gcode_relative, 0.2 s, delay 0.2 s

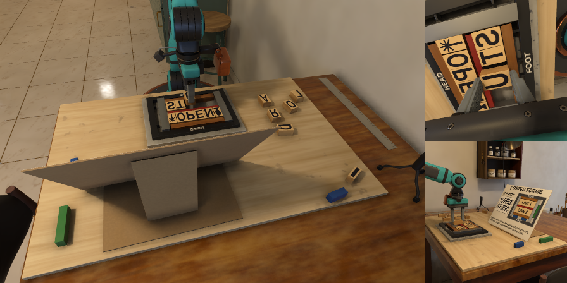R 505 100 85, 0 0 -100, -95 -31 0, 47. Camera 1215 202 593, -70 -2 -71, -6 100 3

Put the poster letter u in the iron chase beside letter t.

G91 G1 X0.0 Y-0.1 Z-9.7 A0.0 B0.0 C0.0 S31.7
